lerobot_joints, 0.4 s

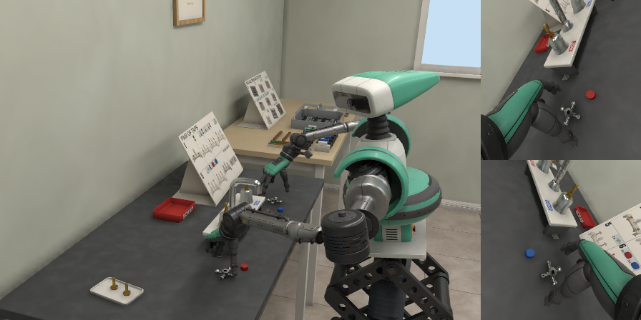R joints 79 91 -83 123 94 -43 -17, 428 -279 49, 0 0 -100, 71 71 0, 96, tips 15 -12 123, 24 106 124, 6 105 125, -10 40 66, -21 39 59. L joints 79 91 -83 123 94 -43 -18, 428 280 49, 0 0 -100, -71 71 0, 96, tips 15 12 123, 24 -106 124, 6 -106 125, -10 -41 66, -21 -39 59. Torso joints 219. Base. Camera -2 1510 812, 29 -90 -33, -95 -31 2
{"right_j1.pos": 79.3, "right_j2.pos": 90.8, "right_j3.pos": -83.4, "right_j4.pos": 123.0, "right_j5.pos": 93.7, "right_j6.pos": -43.1, "right_j7.pos": -17.4, "right_grip.pos": 100, "right_thumb_x.pos": 14.7, "right_thumb_y.pos": -11.6, "right_thumb_z.pos": 123.0, "right_index_x.pos": 24.0, "right_index_y.pos": 106.0, "right_index_z.pos": 124.1, "right_middle_x.pos": 6.2, "right_middle_y.pos": 104.9, "right_middle_z.pos": 125.1, "right_ring_x.pos": -10.3, "right_ring_y.pos": 39.8, "right_ring_z.pos": 66.0, "right_little_x.pos": -21.3, "right_little_y.pos": 39.1, "right_little_z.pos": 59.4, "left_j1.pos": 79.0, "left_j2.pos": 90.7, "left_j3.pos": -83.1, "left_j4.pos": 122.8, "left_j5.pos": 93.9, "left_j6.pos": -43.3, "left_j7.pos": -17.6, "left_grip.pos": 100, "left_thumb_x.pos": 14.9, "left_thumb_y.pos": 12.4, "left_thumb_z.pos": 122.9, "left_index_x.pos": 23.9, "left_index_y.pos": -105.6, "left_index_z.pos": 124.1, "left_middle_x.pos": 6.3, "left_middle_y.pos": -106.5, "left_middle_z.pos": 125.1, "left_ring_x.pos": -10.2, "left_ring_y.pos": -40.5, "left_ring_z.pos": 66.2, "left_little_x.pos": -21.1, "left_little_y.pos": -39.4, "left_little_z.pos": 59.1, "t1.pos": 219.3, "forward.pos": 0.0, "left.pos": 0.0, "turn_left.pos": 0.0}

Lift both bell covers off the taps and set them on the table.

{"right_j1.pos": 80.3, "right_j2.pos": 90.4, "right_j3.pos": -82.0, "right_j4.pos": 123.8, "right_j5.pos": 93.6, "right_j6.pos": -45.2, "right_j7.pos": -15.5, "right_grip.pos": 98, "right_thumb_x.pos": 14.7, "right_thumb_y.pos": -2.7, "right_thumb_z.pos": 123.9, "right_index_x.pos": 23.6, "right_index_y.pos": 102.1, "right_index_z.pos": 125.2, "right_middle_x.pos": 6.2, "right_middle_y.pos": 102.5, "right_middle_z.pos": 125.2, "right_ring_x.pos": -10.3, "right_ring_y.pos": 39.8, "right_ring_z.pos": 66.0, "right_little_x.pos": -21.6, "right_little_y.pos": 38.8, "right_little_z.pos": 59.3, "left_j1.pos": 79.9, "left_j2.pos": 89.9, "left_j3.pos": -81.8, "left_j4.pos": 123.3, "left_j5.pos": 93.5, "left_j6.pos": -45.1, "left_j7.pos": -15.5, "left_grip.pos": 100, "left_thumb_x.pos": 14.9, "left_thumb_y.pos": 8.4, "left_thumb_z.pos": 123.9, "left_index_x.pos": 23.9, "left_index_y.pos": -97.6, "left_index_z.pos": 125.1, "left_middle_x.pos": 6.3, "left_middle_y.pos": -102.5, "left_middle_z.pos": 125.1, "left_ring_x.pos": -10.3, "left_ring_y.pos": -40.5, "left_ring_z.pos": 65.4, "left_little_x.pos": -21.6, "left_little_y.pos": -39.0, "left_little_z.pos": 58.9, "t1.pos": 219.3, "forward.pos": 0.0, "left.pos": 0.0, "turn_left.pos": 0.0}
